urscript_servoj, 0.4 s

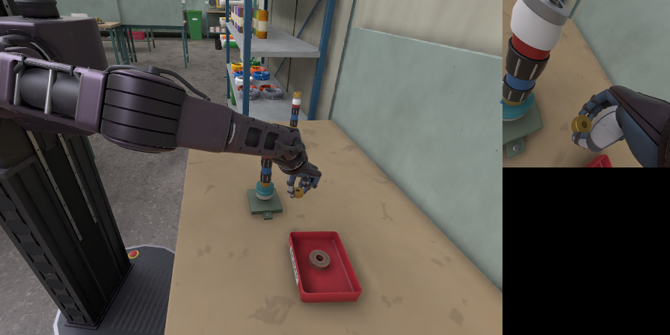R joints 92 22 -118 76 93 -27 9, 596 -10 100, 1 0 -100, 69 73 1, 22, tips 13 21 104, 20 56 105, 5 56 105, -8 33 50, -18 33 45. Torso joints 639. Camera 521 -537 506, -7 83 -55, 99 11 3
servoj([1.6125, 0.3854, -2.0678, 1.3265, 1.6220, -0.4688, 0.1634])
rq_move(185)
set_thumb([0.013, 0.021, 0.104])
set_index([0.020, 0.056, 0.105])
set_middle([0.005, 0.056, 0.105])
set_ring([-0.008, 0.033, 0.050])
set_little([-0.018, 0.033, 0.045])
set_torso([0.639])

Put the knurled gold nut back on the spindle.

servoj([1.5903, 0.4041, -1.8371, 1.2933, 1.8973, -0.7061, -0.3904])
rq_move(232)
set_thumb([0.014, 0.036, 0.100])
set_index([0.019, 0.049, 0.103])
set_middle([0.005, 0.050, 0.103])
set_ring([-0.008, 0.035, 0.048])
set_little([-0.018, 0.034, 0.044])
